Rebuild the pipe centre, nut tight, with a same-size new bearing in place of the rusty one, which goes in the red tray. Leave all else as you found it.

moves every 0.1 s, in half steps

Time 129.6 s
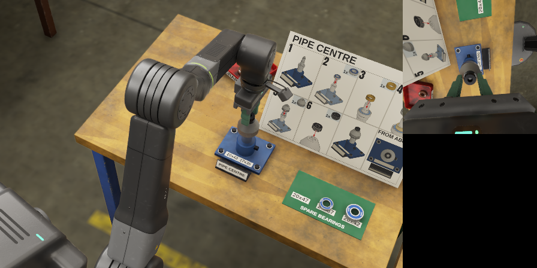C554 R533779467500600500456500410035e483678401

R499498498500392500500
R499498498500392500500
R500498497500390500500
R499500496500390500500
R497500497500392500500
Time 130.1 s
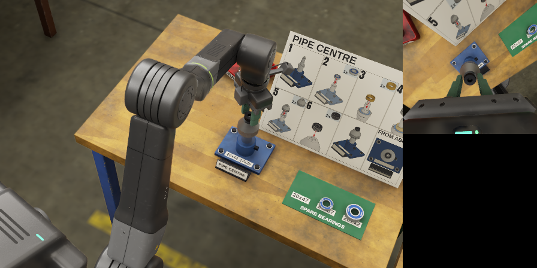C554 R533779467500600500554500416035e483678401

R499498498500392500500
R499498498500392500500
R499498498500392500500
R499498498500390500500
R499498498500390500500
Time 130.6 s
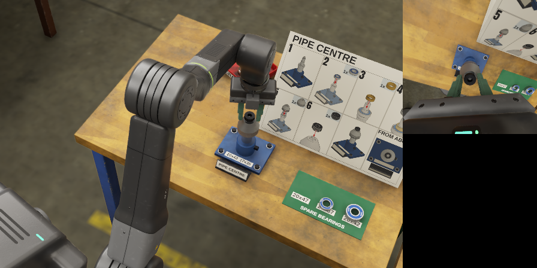C554 R533779467500600500600500503035e483678401

R499498498500392500500
R499498498500392500500
R500500497500392500500
R500500497500392500500
R499498498500390500500
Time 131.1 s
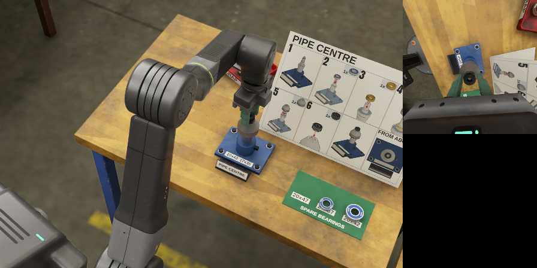C554 R533779467500600499550500587035e483678402

R499498498500398500500
R499498498502436499500
hold
R497498497
R497498497500500500465
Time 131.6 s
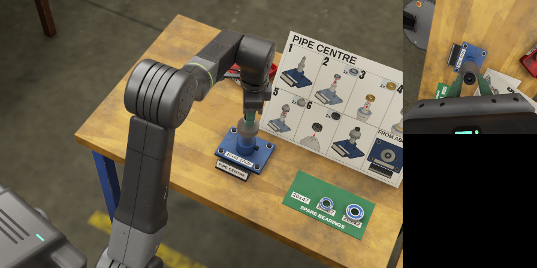C554 R533779467501600500503500600035e483678401

hold
hold
hold
hold
hold
R499500498501546502500
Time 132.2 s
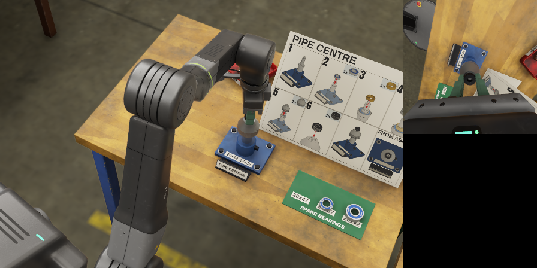C554 R533779467500600500503500600026e483678401

R499500498501592502500
R499500498500608500500
R499500498500608500500
R499500498501608502500
R500500497501610502500
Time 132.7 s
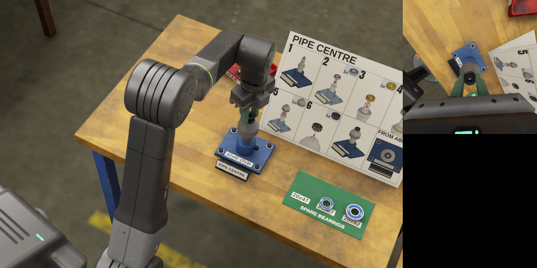C554 R533779467500600500577500564026e483678401

R500500497500610500500
R499500498500608500500
R499500498501608502500
R499500498502608499500
R499500498500608500500
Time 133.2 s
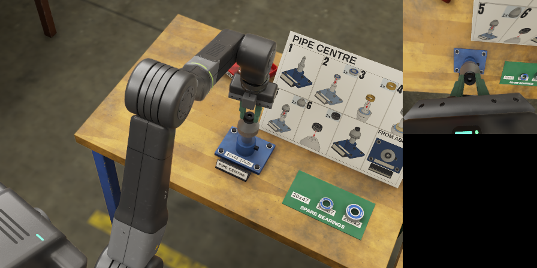C554 R533779467500600500591500458026e483678402

R499500498500610500500
R499500498502610499500
R499500498502608499500
R499500498500608500500
R499500498500608500500
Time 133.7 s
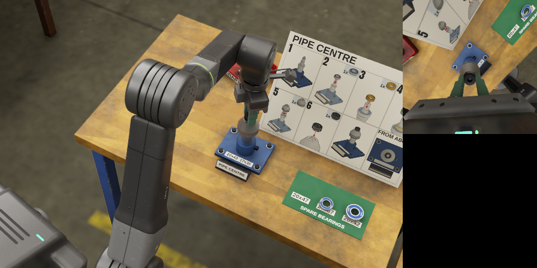C554 R533779467500600500511500401026e483678402

R499500498502610499500
R499500498500610500500
R499500498500608500500
R499500498500608500500
R499500498500608500500
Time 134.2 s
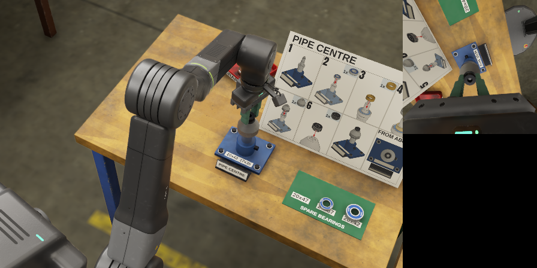C554 R533779467500600500421500439026e483678401

R499500498500610500500
R499500498500610500500
R499500498500602500510
R499500498500562500509
R500500500500522500500
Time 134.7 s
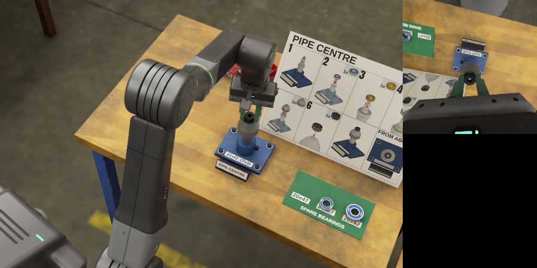C554 R533779467500600500402500521026e483678401

hold
R499498498500492500500
R497498497500454500500
R497498497500414500500
R499498498500394500500
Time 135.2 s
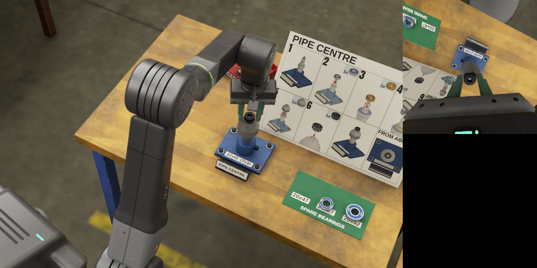C554 R533779467500600500400500492035e483678401

R499498498500390500500
R499498498500392500500
R499498498502392499500
R499498498502392499500
R500498497500392500500
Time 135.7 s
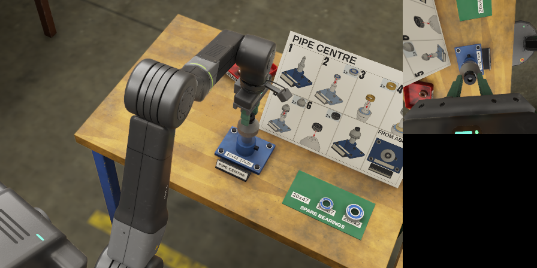C554 R533779467500600500447500415035e483678401

R500500497498390501500
R499500498500390500500
R499498498500392500500
R499498498500392500500
R499498498500392500500
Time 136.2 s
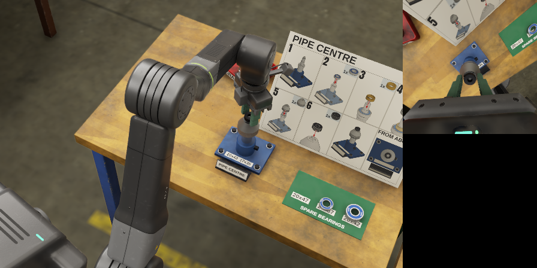C554 R533779467500600500545500411035e483678402

R499498498500392500500
R499498498500390500500
R499500498500390500500
R499500498502392499500
R499498498502392499500
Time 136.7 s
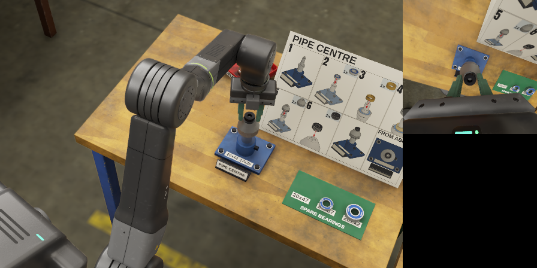C554 R533779467500600500600500492035e483678402

R499498496500392500500
R500498497500390500500
R499498498500390500500
R499498498500392500500
R499498498500392500500
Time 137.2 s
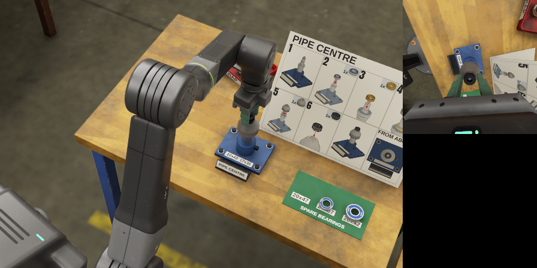C554 R533779467500600500550500587035e483678402

R499498498502398499500
R499498498502436499500
hold
hold
R499500498500500500465
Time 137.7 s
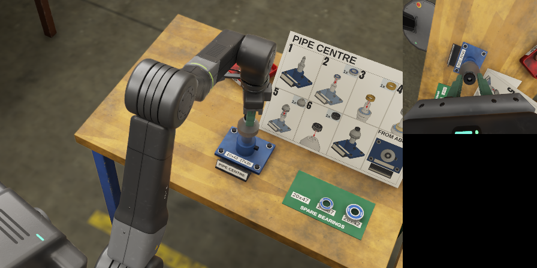C554 R533779467500600500503500600035e483678401

hold
hold
hold
R499498498
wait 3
R499498498500546500500
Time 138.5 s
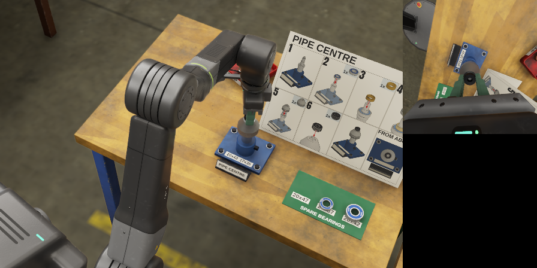C554 R533779467500600500507500600026e483678401

R499498498500592500500
R499498498500608500500
R499498498500608500500
R499498498500608500500
R499498498500610500500
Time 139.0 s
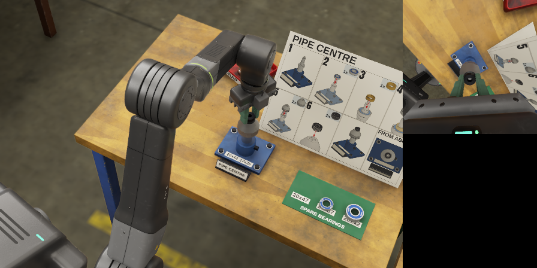C554 R533779467500600500588500547026e483678401

R499498498500610500500
R499498498500608500500
R499498498500608500500
R499498498500610500500
R499498498500610500500
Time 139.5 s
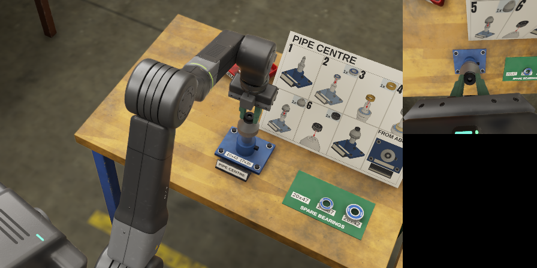C554 R533779467500600500585500448026e483678402

R499498498500608500500
R499498498500608500500
R499498498500610500500
R499498498500610500500
R499498498500608500500
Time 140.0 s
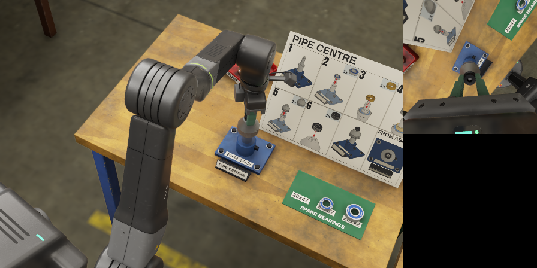C554 R533779467500600500510500400026e483678402

R499498498500608500500
R499498498500610500500
R499498498500610500500
R499498498500610500500
R499498498500608500500
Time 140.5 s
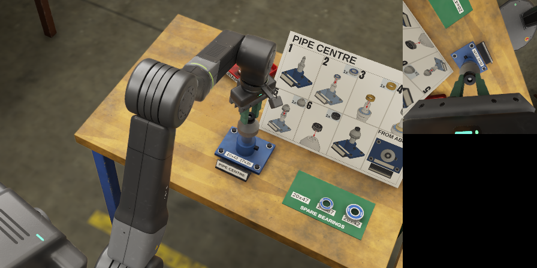C554 R533779467500600500420500440026e483678402

R499498498500606500500
R499498498500596500500
R499498498500582500500
R499498498500560500500
R499498498500540500500
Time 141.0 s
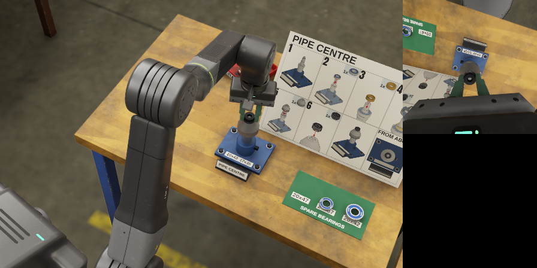C554 R533779467500600500402500517026e483678402

R499498498500522500500
hold
hold
R497498497500508500524
hold
hold
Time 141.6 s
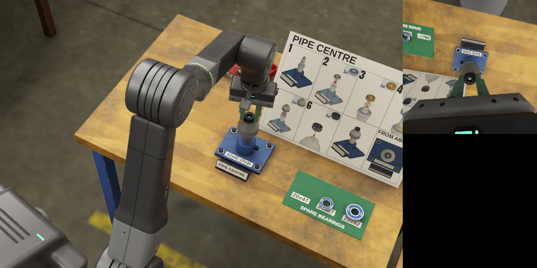C554 R533779467500600500403500522032e483678402

hold
hold
hold
hold
hold
R500478497502500499540
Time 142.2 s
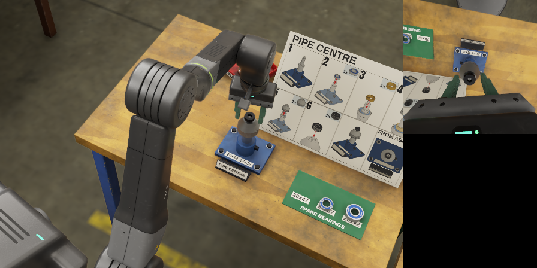C554 R533779467500600500403500525050e483678402

R500452497502500499540
R499424498500500500540
R499414498498500501540
R499430498500500500540
R499460498500500500540
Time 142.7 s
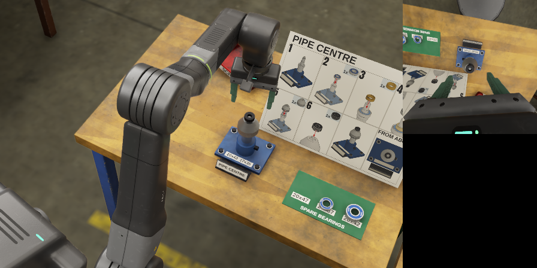C554 R533763467500600500403500525080e480675396

R499482498500500500520
hold
hold
hold
hold
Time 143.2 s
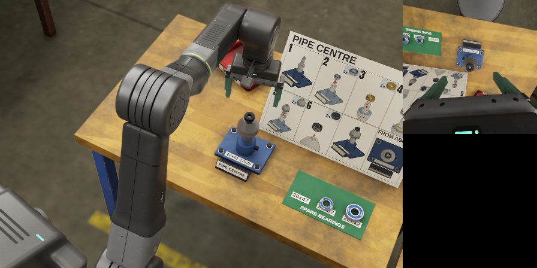C554 R533760467500600500403500525110e480675395

hold
hold
hold
hold
hold
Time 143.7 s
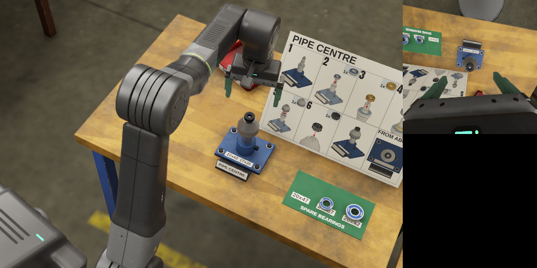C554 R533760467500600500403500525110e480675395

done
